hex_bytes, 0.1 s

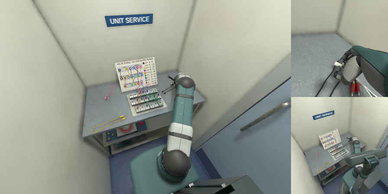R 297 699 840, -29 91 28, 69 -1 73, 0, tips 17 35 105, 19 56 108, 6 44 64. Base. Head -19 47. Camera 740, 0 73 68, 100 0 0

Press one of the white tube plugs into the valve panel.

8C37886FE8037BB754FFF800800800800800800800800800800800800800800
